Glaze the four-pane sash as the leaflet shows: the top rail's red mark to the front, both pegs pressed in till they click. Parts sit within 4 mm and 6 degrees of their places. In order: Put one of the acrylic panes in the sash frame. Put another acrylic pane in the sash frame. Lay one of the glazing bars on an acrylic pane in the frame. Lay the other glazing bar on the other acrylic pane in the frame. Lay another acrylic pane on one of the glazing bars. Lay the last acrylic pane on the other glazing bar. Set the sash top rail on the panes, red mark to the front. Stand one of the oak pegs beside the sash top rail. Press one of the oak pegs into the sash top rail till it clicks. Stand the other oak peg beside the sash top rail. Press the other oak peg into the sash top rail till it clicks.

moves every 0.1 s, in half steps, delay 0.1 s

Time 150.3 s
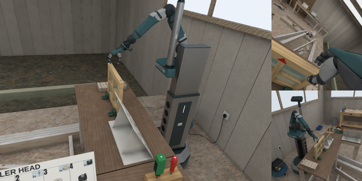C529 R469641614491600498402491484048t515516625i521578625m504579626e568534635

R479498628501524518500
R477500629501524518500
R479500628501524518500
R479500628503524519500
R479498628503522519500
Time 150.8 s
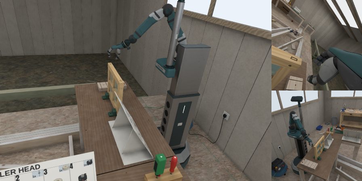C529 R462640649474597502404474507047t515516625i521578625m504578625e566535645

R479498628503522519500
R479498623505522518500
R481500618504520516500
R486500595505516513500
R489500568505510509500
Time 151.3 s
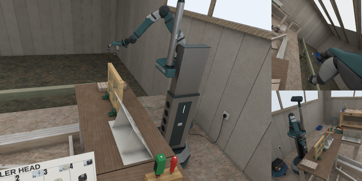C529 R456639680461591510412459524047t515516625i521578625m504578625e562539655

R495498537503506505500
hold
hold
hold
B499500500
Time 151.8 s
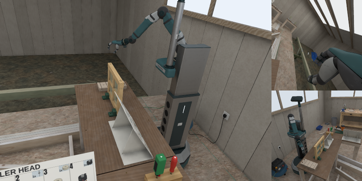C529 R454639689457589514415455528047t515516625i521578625m504578625e560541658

B490500501
B475500502
B460500504
B451500505
B450500505
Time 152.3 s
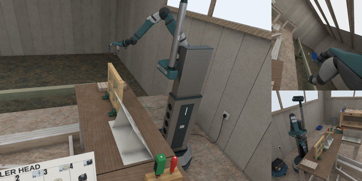C529 R457639680457589514415455528047t515516625i521578625m504578625e563541650

B458500504
B473500503
R498502505500500500500
hold
hold
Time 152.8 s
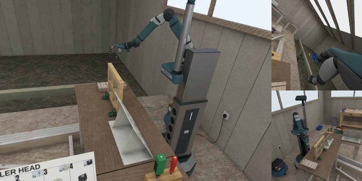C529 R462639661457589514415455526047t515516625i521578625m504578625e568541632

hold
R502498495
hold
hold
R510524506499502494500t500505500i500495500m500495500
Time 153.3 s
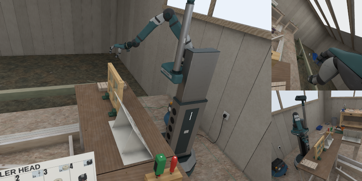C529 R462639662457589513415455526047t515516625i521578625m504578625e568541633

R523550508496502489500
R536584515495504482500t500505500i500495500m500495500
R546606521492506477500t500504500i500495500m500495500
R551618522491508475500t500501500i500499500m501500500
R554620523490508474500t500505499i500496499m500499500
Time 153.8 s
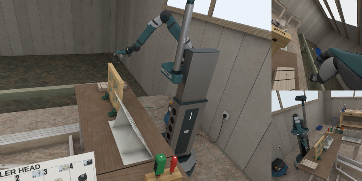C529 R471658665470595510410469531034t515522625i521571626m504571625e564545636

R554622523490508474500t500502500i500499500m500499500
R553622526490508474500t500506499i500496499m500497500
R548612524491506475500t501511498i500493499m500496499
R543600520493506479500t500499500i500501500m500499500
R534590516494504485500i500503501
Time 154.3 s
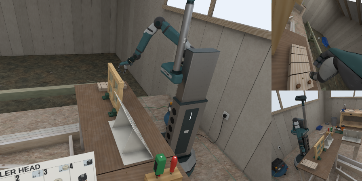C529 R484688670493600503408492539021t516530623i521565624m504568625e555559644

R524584510496504489500t499494501
R513572507
R507556505499502498500m500501500
R504536503
R501522502
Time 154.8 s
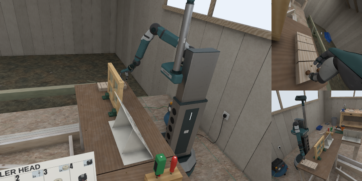C529 R489706672500600500409500541029t515525624i521569626m504569625e549573649

R500510500
hold
hold
hold
R502512499499500498500
R503524496
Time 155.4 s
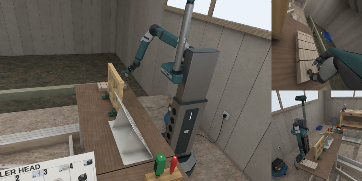C529 R489709672499600500409499541030t515524624i521569626m504569625e548575649

R503530496
R503528496
R502518499
hold
hold
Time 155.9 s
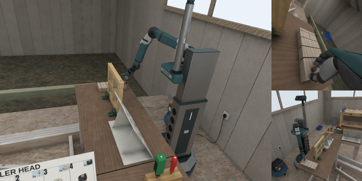C529 R489715671500600500409500541030t515524624i521569626m504569625e546580650

hold
Rt500506501i501496500m500495501
hold
Rt500506500i501496500m500495500
Rt501509500i500496500m500493499
Rt501509499i500496500m500493498
Rt501508500i499495500m500493499
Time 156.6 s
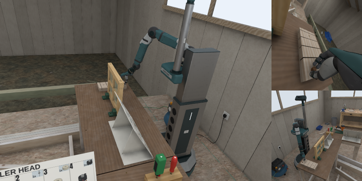C529 R489715671500600500409500541019t515530625i522565626m504564626e546580650

Ri499494499m500493498
Rt500507499i499494499m500493498
Rt500509497i500493498m500493497
Rt499509498
Rt498508497m501496498
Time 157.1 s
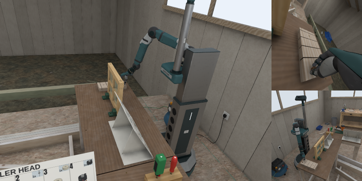C529 R489715671500600500409500541007t516536626i522560626m504556624e546580650

Rt498509497i499495499m501497499
R500496500t497509497
R500478500
R500454500
R501432497502498499500
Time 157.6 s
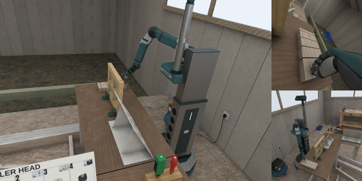C529 R489714671500600500409500541007t515536625i522560626m504556625e546579650

R503422489504492500500
R506426460516470496500
R511436430528446493500
R517448406539430492500
R518458396544424492500
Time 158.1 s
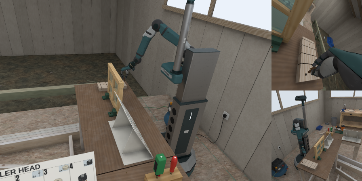C529 R490697666501600508404499528007t514536625i522560626m504556625e552563643

R521466393545422494500
R521468393545420495500
R523468393546420497500
R524468395547422499500
R524468395548422503500
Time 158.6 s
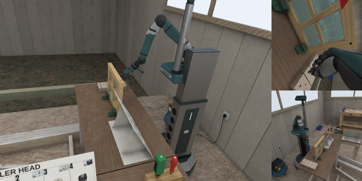C529 R495686640485587547411508455007t514536625i522560626m504556625e555552627

R524468395549422505500
R525470397550422507500
R526470401549424510500
R527470403550424511500
R526468401549424514500
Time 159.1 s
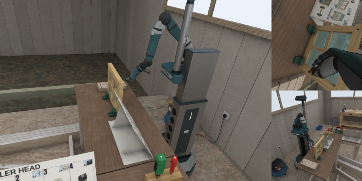C529 R500677615443561555456535417007t514536625i522560626m504556625e561546612

R526470401551426518500
R525468404550426520500
R524468407551428522500
R523468405550428525500
R522466403550428529500
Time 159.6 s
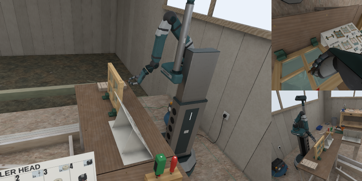C529 R505667590408529525502569428007t514536625i522560626m504556625e567542600

R520466404551430531500
R519468410547436531500
R514470417541444530500
R498478435530460522500
R483488457518476513500
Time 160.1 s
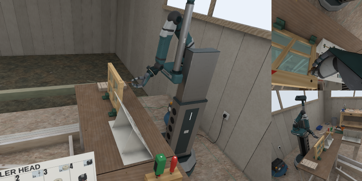C529 R510658565403503475511594469007t514536625i522560626m504556625e573541591

R478494476508490507500
R483498489
R493500495
R499500498
hold
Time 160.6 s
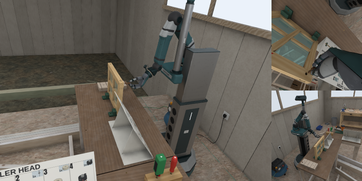C529 R506656558406499465507597479007t514536625i522560626m504556625e573541590

hold
R492496498500502496500
R484492495500504491500
R481492495500504491500
R484496495
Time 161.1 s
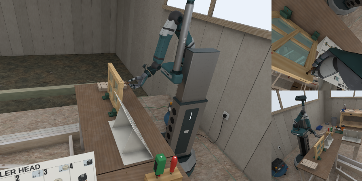C529 R504655557406503467511597478007t514536625i522560626m504556625e574540590

R486498496
R486500496
R485500494
R482500492501500502500
R480500493
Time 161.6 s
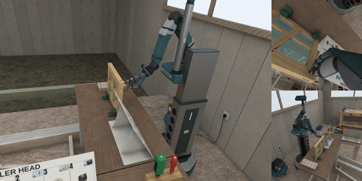C529 R500655556406504467512597478007t514536625i522560626m504556625e574541590

R483500494
R486500496502500499500
hold
R495498498500500500500
Rt499506498
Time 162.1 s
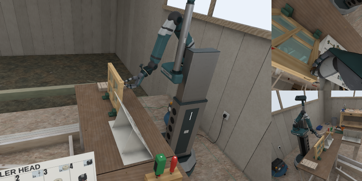C529 R498655555406504467512597480007t514536625i522559626m504556624e573541590

Ri499496499m500497499
R497500499t500502500i500499500m500499500
R500500500t500499500i500501500m500501500
R502500499t500497500i500504500m500504500
R505500502499500503500t500496500i500506500m500506500
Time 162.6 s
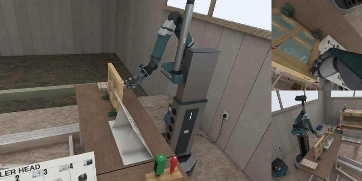C529 R498655555406504467512597479009t514535626i522560626m504557625e573541590

R515500506500498504500t501491499i500509499m500511500
R524502510502496508500t501494499i500504499m500506500
R517500506
Rt501500500i499498500m500500501
R500500500
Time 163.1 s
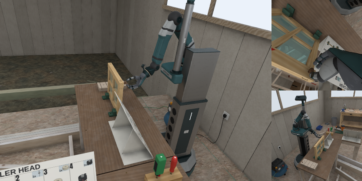C529 R501655556406501465508598480025t515527624i522567625m504566624e573541590

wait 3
Rt500506500i500495500m500495500
hold
R500500500501500502500t500506500i500495500m500494500
Rt500506500i500495500m500494500
R495500498t500506500i500495500m500494500
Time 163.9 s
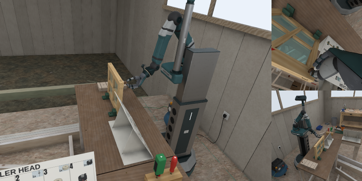C529 R501655556406500465508598480013t515533625i521561625m504561626e573541590

R488500495t500506500i500495500m500494500
R483500494t500506500i500495500m500494500
R483500494t500505500i500495500m500495500
R480498493t500503499i500498499m500498499
R476498490501500502500t501511497i500494498m501496498
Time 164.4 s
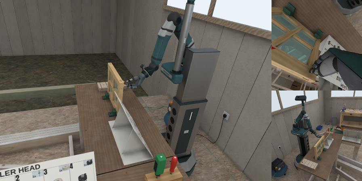C529 R499655555406500465508598480000t515539625i521555626m504553626e572542590

R473498488t501518493i499489496m501494497
R474500489t502522491i499487495m501492496
hold
hold
R508500502t502518493
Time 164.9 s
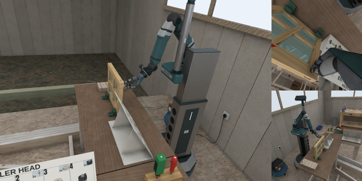C529 R497655554406500465507598481000t515543624i521553626m504553626e571543589

R533500514497500499500t501510496i499495497m500498498
R552506536492508493500t500493499i500506499m500509500
R554508557483520489500t501482501i500512500m500520502
R527520579469540481500t500480501i500514500m500516501
R495530594457558471500i500511501m500509500
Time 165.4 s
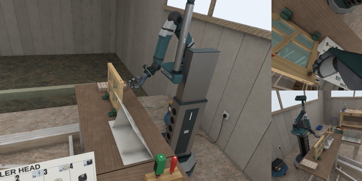C529 R505656561404502471510596474005t515539623i521558625m504560626e573541591

R478536606450568468500
R478534608450572471500
R476534609447574474500
R474534610448576476500
R474534610447576479500
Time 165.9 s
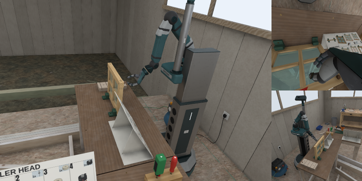C529 R502664586404522517506576436029t515525624i521569626m504569626e567543600

R473532609448576481500
R474532610447578483500
R472530611448578488500
R472530611449578490500
R471530614450578491500
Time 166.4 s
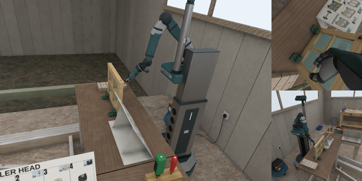C529 R496675615437555555464542417029t515524624i521569626m504569626e560546613

R472532616450580496500
R472532616450580500500
R475532616451580502500
R476534618451580502500
R477534620452580504500
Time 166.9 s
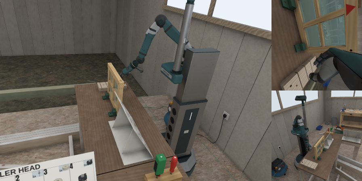C529 R490685646484585550411510455029t515524624i521569626m504569626e555553629

R475534621454580507500
R478534622455580509500
R482536617457576510500
R486546599465564510500
R489554575475550509500
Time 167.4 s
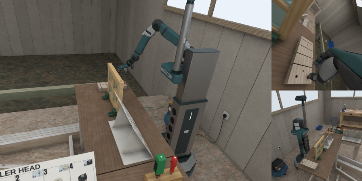C529 R485695675503599514403500523029t515524624i521569626m504569626e552565647

R493556545485530506500
R498552522493514504500
R502538508
R502524504
R501510502
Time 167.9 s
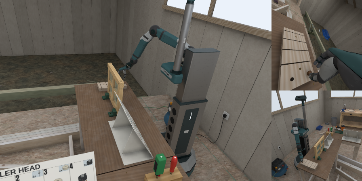C529 R483708685500600500412501547029t515524624i521569626m504569626e549578654

hold
hold
R504512500
R506526499
R506532499
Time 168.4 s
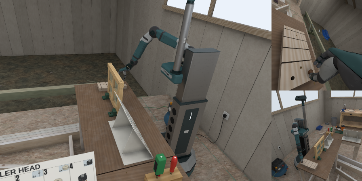C529 R483710685500600500412500547029t515524624i521569626m504569626e548580655

R504528500
R501518502501500502500
R500508500
hold
hold
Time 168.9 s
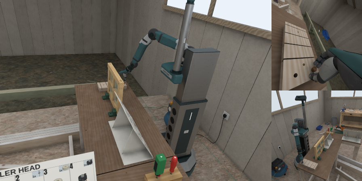C529 R484716685500600501412499547029t515524624i521569626m504569626e547585656

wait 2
Rt500505501i501496500m500495501
Rm500494500
Rt500506501i501496500m500494499
Rt501508500i500496500m500492498
Rt501510499i500495500m500493498
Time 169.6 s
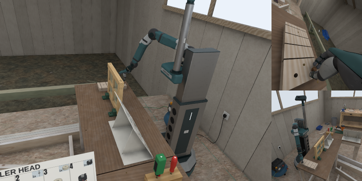C529 R484715685500600501412499547020t515529625i522565626m504564626e547585656

Rt501508499i500495499m500493498
Rt501507499i500494499m500493498
Rt501510498i499494499
Rt500514496
Rt499515495i499496499
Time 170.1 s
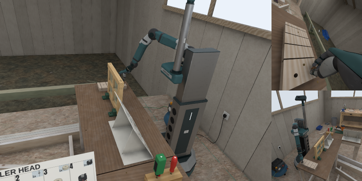C529 R484715685500600501412499547007t517536625i522560626m503556624e547585656

hold
Rt498515495
Rt497515495m501495498
hold
hold
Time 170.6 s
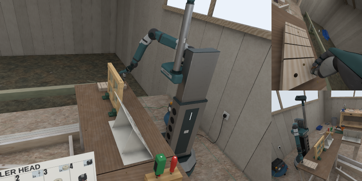C529 R484715685500600501412499547006t516538625i522561626m503557625e547585656

hold
hold
R499476498
R499450498
R499426498498502501500
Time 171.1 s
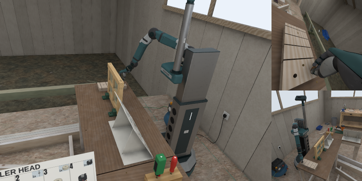C529 R484712685499600501412499547006t515539625i522561626m504558625e547583655

R501416493494508506500
R502414471483528519500
R503418448468546534500
R504424434457558542500
R505430426449560549500
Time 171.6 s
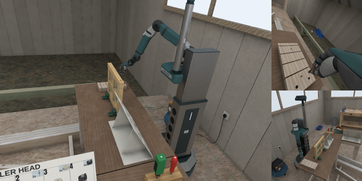C529 R484691677481597487425494566006t515539625i522562626m504558625e553566651

R505436422443558550500
R503438418439556552500
R501440419435550552500
R502440417430546550500
R501440415427540550500
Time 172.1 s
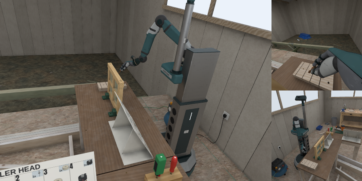C529 R483673657431564465465514593006t515539625i522562626m504558625e557555641

R499440416423536547500
R498444419424530544500
R494450423427522538500
R483464441444514526500
R472478458461508512500
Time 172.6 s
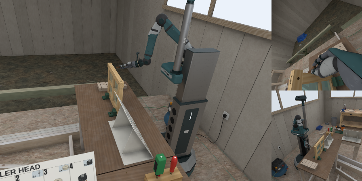C529 R482657638407508464476560576006t515539625i522562626m504558625e556551630

R472492474479502503500
R481498486491500500500
R492500493497500499500
hold
R500500500500500500500
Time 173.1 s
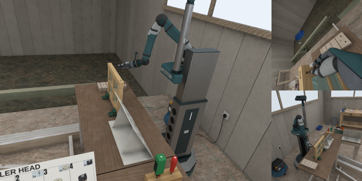C529 R477655633406501465476570567006t515539625i522562626m504558625e556551626

hold
hold
R500498500494502497500
R499498498486504492500
R497496495480508488500
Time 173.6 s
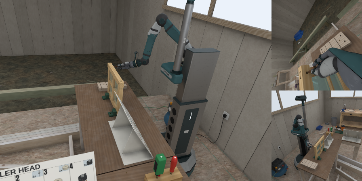C529 R476655633406501466477572566006t515539625i522562626m504558625e556551626

R495496496477510487500
R494496497480508488500
R493498495486506492500
R490498494492502493500
R488500495
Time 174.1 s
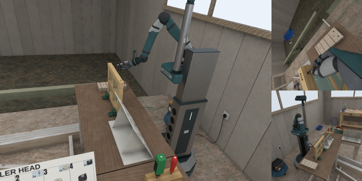C529 R475654632404505472488583555006t515539625i522562626m504558625e560547624

R488500495497500499500
R488500495497500499500
R485498494
R483500494497500499500
R483500494
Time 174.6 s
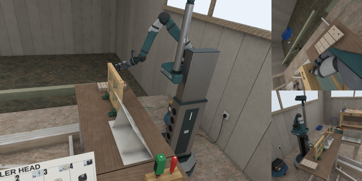C529 R471654631404506472490585552006t515539625i522562626m504558625e560547624

R484500495497500499500
R486500496
hold
hold
hold
